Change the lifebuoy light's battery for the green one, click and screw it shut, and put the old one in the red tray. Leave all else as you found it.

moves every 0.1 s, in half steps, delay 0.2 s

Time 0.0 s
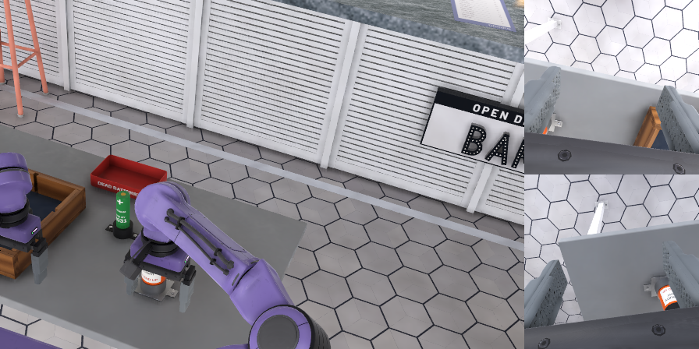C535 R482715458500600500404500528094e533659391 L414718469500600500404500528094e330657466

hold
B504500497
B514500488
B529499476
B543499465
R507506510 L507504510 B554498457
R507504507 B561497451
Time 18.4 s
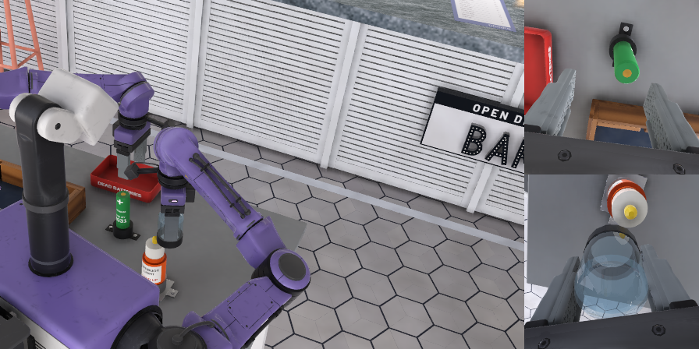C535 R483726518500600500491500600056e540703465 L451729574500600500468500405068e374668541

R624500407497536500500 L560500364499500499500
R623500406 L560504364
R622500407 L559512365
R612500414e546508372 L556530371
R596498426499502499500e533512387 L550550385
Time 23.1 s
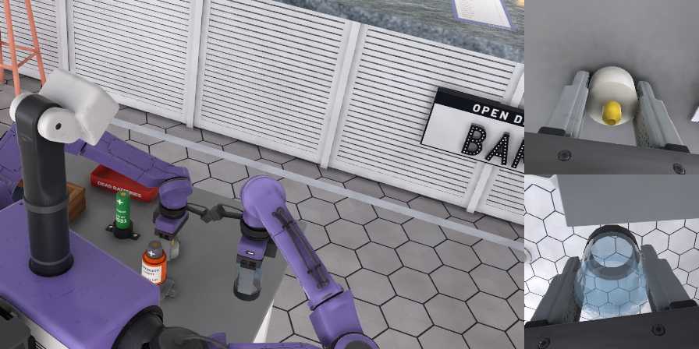C535 R525726486500600500521500598056e566704421 L478777557500600500468500405057e403686549

L500482500
L500452500
L501414499
L500382497
L497364489
L495358477
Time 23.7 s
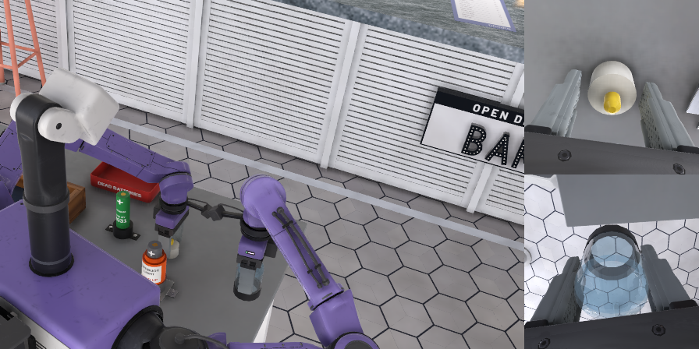C535 R525726487500600500521500598056e566704421 L478769557500600500468500405058e400681548

L491366456
L487384426
L479418398
L476454375
L475494371
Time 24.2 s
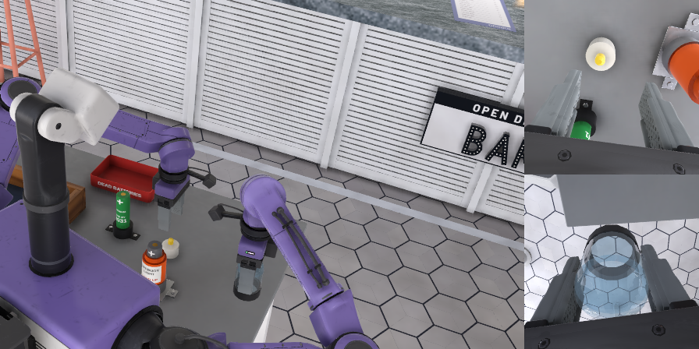C535 R525726486500600500521500598056e566704421 L477745551500600500468500405058e396671545

L478528382
L482550412
L488556447
L493546476
L499530493
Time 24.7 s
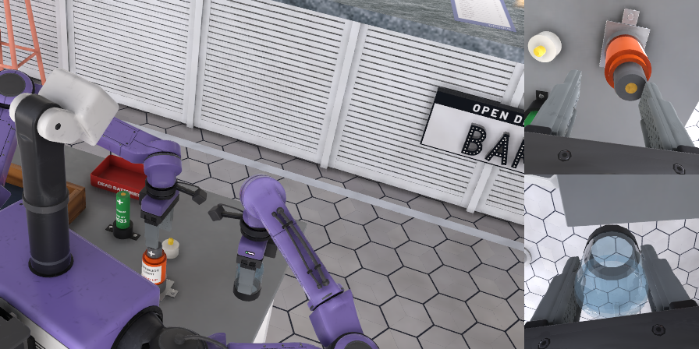C535 R525726486500600500521500598056e566704421 L473744527500600500468500405058e393668544

L500514497
hold
hold
hold
L500500500500500500460
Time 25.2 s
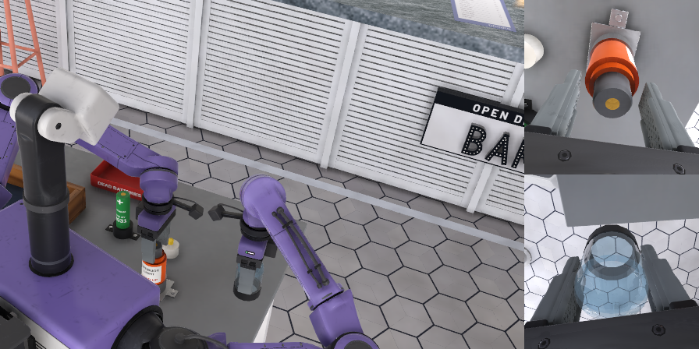C535 R525726486500600500521500598056e566704421 L472749525500600500468500405058e394670545

L500500500500500500460
L500500500500500500460
L500500500500500500490
L500490500500500500490
L500474500500500500490
L500446500
L500414500
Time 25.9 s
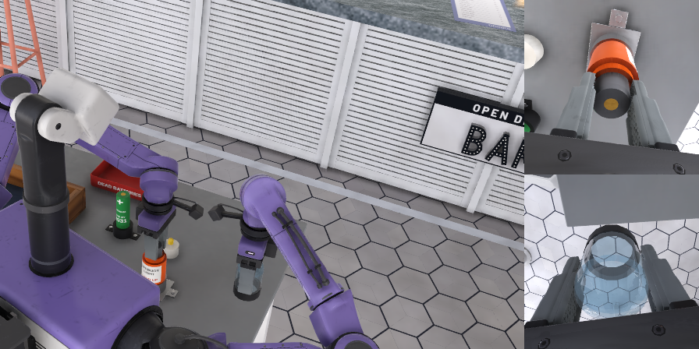C535 R525726486500600500521500598056e566704421 L472749526500600500468500405033e394670545

L499386499
L499366499
L496366510
L491378528
L481404558
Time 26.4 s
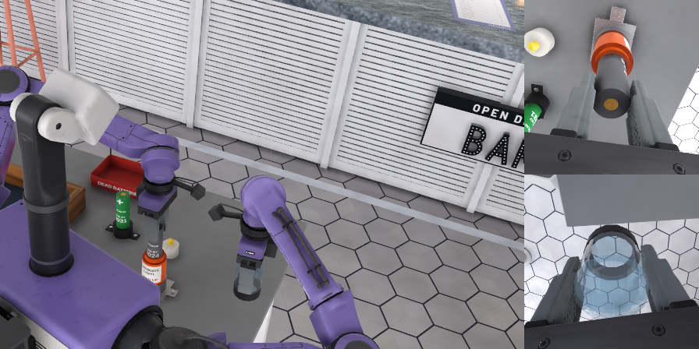C535 R525726486500600500521500598056e566704421 L472730526500600500468500405033e390661540

L470438593
L460468620
L456486635
L454496642
L454500642
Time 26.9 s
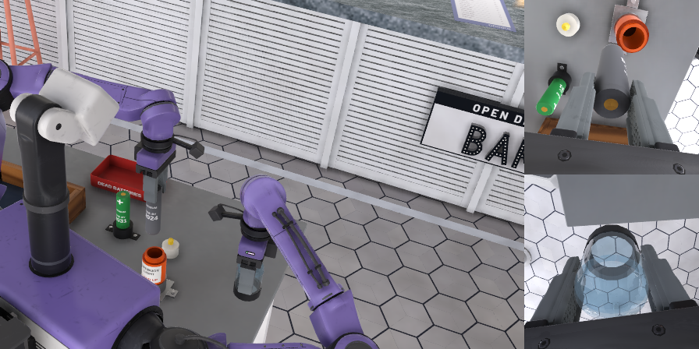C535 R525726486500600500521500598056e566704421 L469715538500600500468500405033e385659538

L453502644
L454504642501500499500
L455504644502500493500
L458506644500500483500
L460512642502500473500
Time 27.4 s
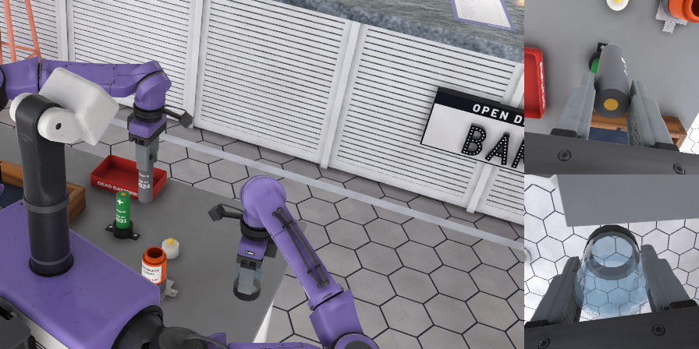C535 R525726486500600500521500598056e566704421 L459714568501600499468499405033e380662540

L461522641501500463500
L464538635501500458500
L467556630499500456500
L470572624499498456500
L471582617501498458500
